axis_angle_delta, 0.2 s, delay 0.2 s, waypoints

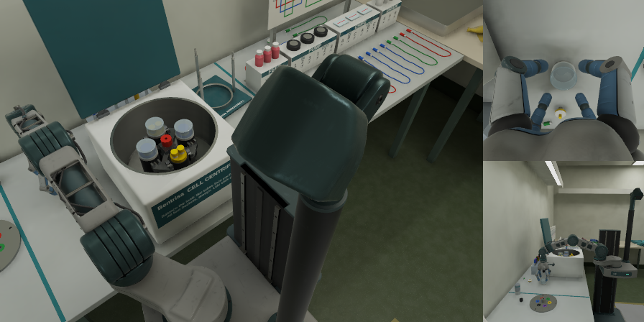R 159 -665 60, 0 0 -100, 71 -70 0, 79, tips 0 -49 157, 49 0 157, 0 49 157, -49 0 157. Base. Camera 160 301 1053, -39 -50 -77, -78 62 -1

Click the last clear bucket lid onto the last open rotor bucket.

position: 0.0 0.0 -0.2; rotation: -0.71 -0.18 0.68 0.6; gripper: 7.0; thumb: 0.0 0.5 0.0; index: -0.5 0.0 0.0; middle: 0.0 -0.5 0.0; ring: 0.4 0.0 0.0
base: 0.0 0.0 0.0
